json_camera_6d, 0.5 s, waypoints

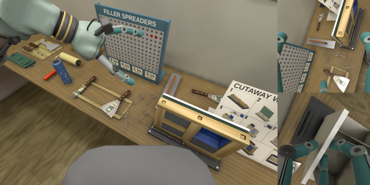R 703 28 567, 18 69 70, -50 68 -54, 26, tips 0 -21 147, 18 10 147, -18 11 147. L -40 -97 395, 71 24 66, 20 83 -52, 142, tips 0 82 147, 71 -41 147, -71 -41 147. Base. Head 0 52. Camera 691, 0 -62 -79
{"right": {"position": [0.703, 0.028, 0.567], "rotation": [0.847, 0.252, -0.467, -0.499, 0.680, -0.537], "gripper": 0.026, "thumb": [0.000, -0.021, 0.147], "index": [0.018, 0.010, 0.147], "middle": [-0.018, 0.011, 0.147]}, "left": {"position": [-0.040, -0.097, 0.395], "rotation": [0.673, -0.507, -0.539, 0.203, 0.827, -0.524], "gripper": 0.142, "thumb": [0.000, 0.082, 0.147], "index": [0.071, -0.041, 0.147], "middle": [-0.071, -0.041, 0.147]}, "base": [0.000, 0.000, 0.000], "head": [0.000, 0.899]}

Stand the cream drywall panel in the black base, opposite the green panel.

{"right": {"position": [0.703, 0.028, 0.567], "rotation": [0.847, 0.252, -0.467, -0.499, 0.680, -0.537], "gripper": 0.008, "thumb": [0.000, -0.014, 0.146], "index": [0.009, 0.005, 0.147], "middle": [-0.011, 0.006, 0.147]}, "left": {"position": [-0.040, -0.097, 0.396], "rotation": [0.673, -0.507, -0.539, 0.203, 0.827, -0.524], "gripper": 0.142, "thumb": [0.000, 0.082, 0.147], "index": [0.071, -0.041, 0.147], "middle": [-0.071, -0.041, 0.147]}, "base": [0.000, 0.000, 0.000], "head": [-0.001, 0.899]}
